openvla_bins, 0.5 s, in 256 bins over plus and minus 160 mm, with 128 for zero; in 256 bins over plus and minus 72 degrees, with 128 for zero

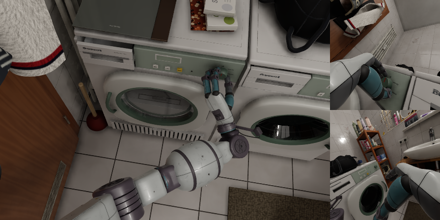R 366 345 793, 0 -54 84, 97 -21 -13, 119, tips 21 -14 152, 30 130 154, 6 130 155. L 198 -120 1014, 15 -89 42, 74 39 55, 41, tips 22 -25 154, 30 -87 155, 6 -86 155. Camera 1626, 3 -43 -90

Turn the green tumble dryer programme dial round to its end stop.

128 128 128 128 128 128 255 128 128 128 128 128 128 128 128 128 128 128 129 128 128 128 42 129 115 124 128 136 126 128 131 127
